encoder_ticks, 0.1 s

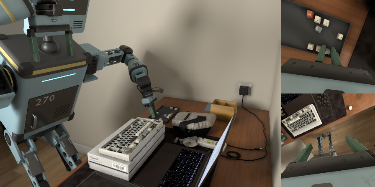R joints 157 32 -78 95 -53 115 -105, 400 -149 1216, 1 0 -100, 0 -100 0, 110. L joints 100 100 -97 129 -121 55 55, 358 478 770, 30 8 -95, 25 -97 0, 19. Torso joints 360. Base. Camera 1073 -561 1319, -59 75 -31, 79 61 -2
3838,2412,1162,3128,1445,3362,854,110,3182,3187,942,3517,666,2673,2669,19,360,0,0,2048

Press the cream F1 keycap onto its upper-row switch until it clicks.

3838,2412,1162,3128,1445,3362,854,110,3182,3187,943,3517,666,2673,2668,15,360,0,0,2048
